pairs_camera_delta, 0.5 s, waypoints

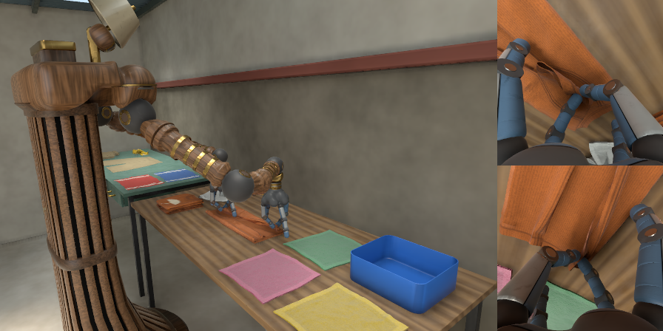R 125 276 1536, 3 98 22, 94 -10 32, 0, tips 0 -13 177, 116 0 177, 0 6 174, -115 0 177. L -137 229 1765, 4 98 22, -82 15 -55, 0, tips 0 12 175, 116 0 177, 0 -8 173, -116 0 177. Base. Camera 649, -4 -98 -22

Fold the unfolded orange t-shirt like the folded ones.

R: position x=-2 y=+5 z=+2 rotation rx=-0.2 ry=-6.0 rz=-1.2 thumb thumb_x=+0 thumb_y=+16 thumb_z=-11 index index_x=+0 index_y=+0 index_z=+0 middle middle_x=+0 middle_y=-19 middle_z=-13 ring ring_x=+1 ring_y=+0 ring_z=+0 | L: position x=-2 y=+8 z=+0 rotation rx=+0.1 ry=-0.6 rz=+0.2 grip=-1 thumb thumb_x=+0 thumb_y=-13 thumb_z=-8 index index_x=+1 index_y=+0 index_z=-1 middle middle_x=+0 middle_y=+16 middle_z=-10 ring ring_x=+0 ring_y=+0 ring_z=+0
